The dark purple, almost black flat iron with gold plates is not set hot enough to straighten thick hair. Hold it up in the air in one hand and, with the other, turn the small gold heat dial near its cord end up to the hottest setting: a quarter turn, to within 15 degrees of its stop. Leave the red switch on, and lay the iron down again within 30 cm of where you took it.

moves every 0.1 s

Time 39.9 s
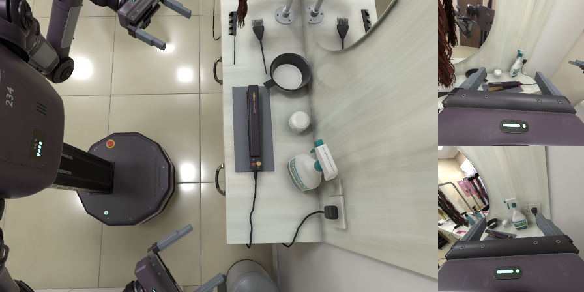C578 R493651230584507554551525418110e372687195 L473654357587507451453480414110e372699359

R499499500 L499500500500500500470
L502506494501502500500e494498504
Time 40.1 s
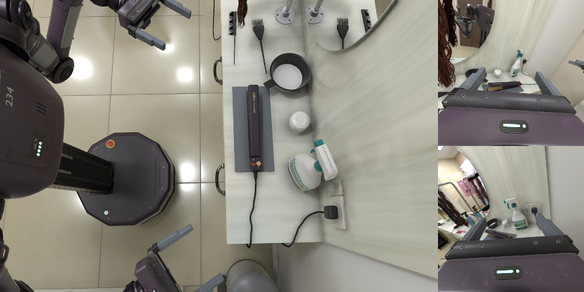C578 R493651230584507554551526418110e372687195 L473654357587507451453480414110e372699359

L508516485504504501500e485495510
L514525478506506502500e483492521
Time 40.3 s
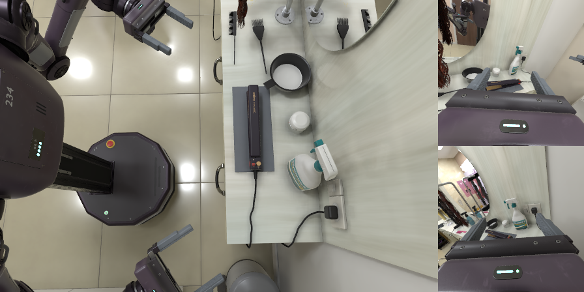C578 R493651230584507554551526418110e372687195 L475658354585509449451482415090e369698361

L519530473508508503500e490490531
L523532470509510504500e509494531
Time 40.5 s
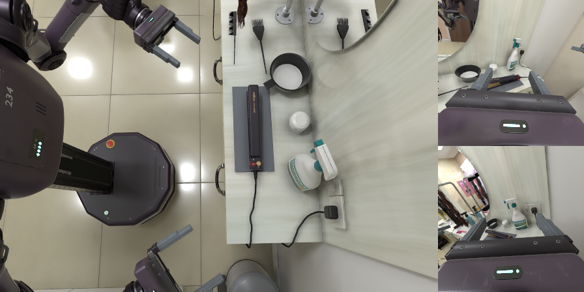C578 R493651230584507554551526418110e372687194 L480664348582514444446486417080e366696368

L526532469511512504500e528498526
R499500501 L528530470512512504500
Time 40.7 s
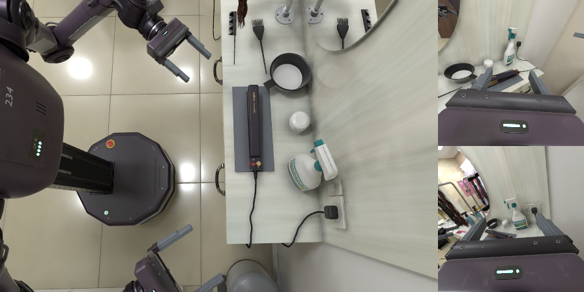C578 R493651230584507554551525418110e373687194 L487673339574523437437492423080e372696373

L528527472512513505500
L526525473512513505500
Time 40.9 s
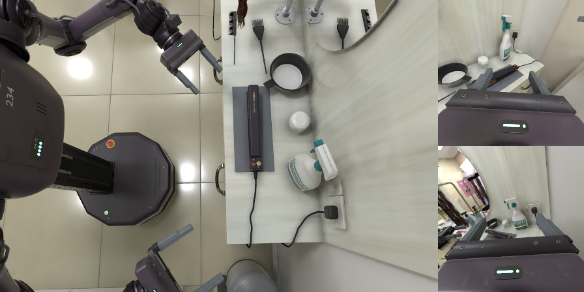C578 R493651230584507554551526418110e372687195 L494679333567532433430496429080e381695379

L526523475512513504500e548485528
L525522477512513504500e550481524
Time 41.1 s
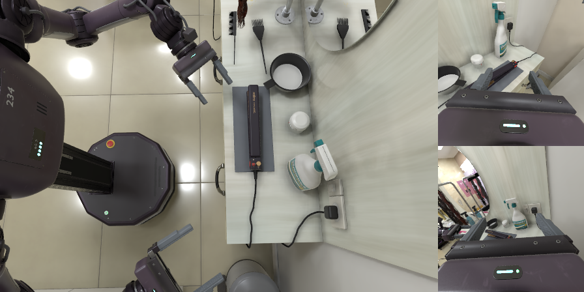C578 R493651230584507554551526418110e372687195 L498683329561538430425499434080e392692384

L525520479512513504500e553480515
R499499500 L524518480512513504500e554475513
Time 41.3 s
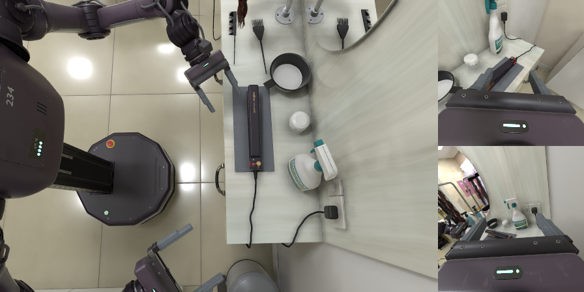C578 R493651230584507554551526418110e372687195 L505689323550548428417503444080e403688387

L523517481513513505500e553469512
L522516483513513505500e552466507
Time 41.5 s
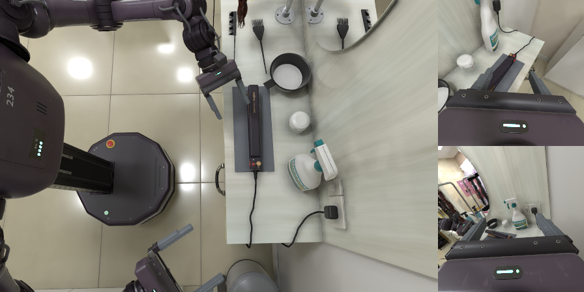C578 R493651230584507554551526418110e372687195 L511693318541557428412504453080e414681390

L522515485512513504500e551466500
L520514487512512504500e548465493
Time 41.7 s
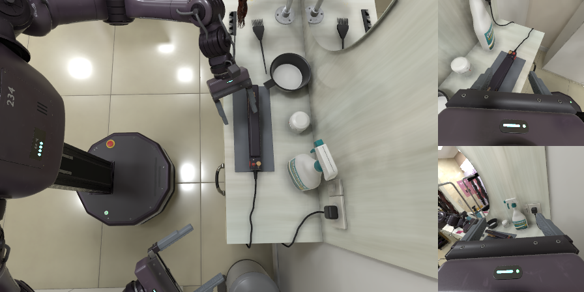C578 R493651230584507554551526418110e372687195 L516697315532564430407505463080e425674390

L519513488512512504500e546462488
L517512490512513504500e545462481
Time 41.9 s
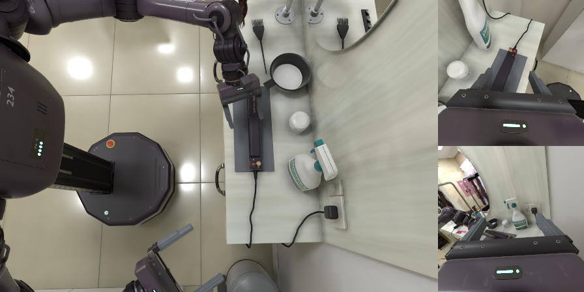C578 R493651230584507554551526418110e372687195 L520700312523572434404505472080e435666388

L515511492512513505500e541463473
L513509493512512504500e537462469
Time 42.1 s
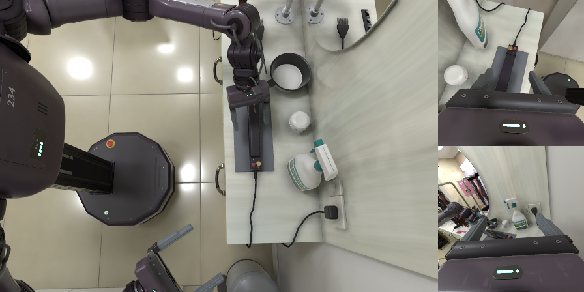C578 R493651230584507554551525418110e372687195 L524703310514578439402503483080e445658382

L511508495511512504500e532462464
L507507498510510503500e527466465
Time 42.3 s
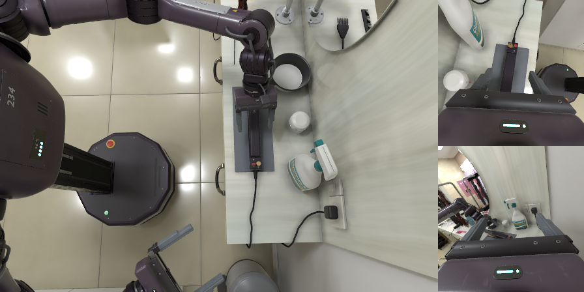C578 R493651230584507554551526418110e372687195 L526705309506583444400501492080e452650375

L505504499508508503500e519470466
L502502501506505502500e512479474
